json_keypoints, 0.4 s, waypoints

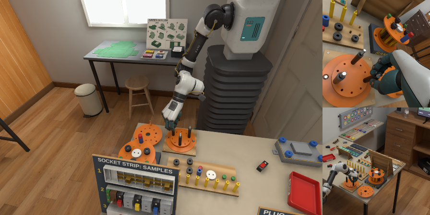R 403 -379 83, 0 0 -100, 81 -59 -1, 6, tips 14 36 124, 24 57 125, 6 57 125, -10 42 56, -22 42 51. Base. Camera 954 -385 685, -76 -7 -65, -6 100 -4
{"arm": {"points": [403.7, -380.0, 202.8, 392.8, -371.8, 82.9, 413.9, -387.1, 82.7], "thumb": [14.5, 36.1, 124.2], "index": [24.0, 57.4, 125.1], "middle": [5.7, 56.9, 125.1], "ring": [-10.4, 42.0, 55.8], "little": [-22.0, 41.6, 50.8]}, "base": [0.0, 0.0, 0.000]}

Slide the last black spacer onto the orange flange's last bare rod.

{"arm": {"points": [403.4, -379.7, 204.4, 390.4, -370.1, 84.5, 415.6, -388.3, 84.4], "thumb": [14.2, 32.7, 124.3], "index": [24.0, 60.6, 125.2], "middle": [5.8, 60.2, 125.4], "ring": [-10.1, 41.9, 56.4], "little": [-21.4, 41.3, 51.3]}, "base": [0.1, 0.1, 0.000]}
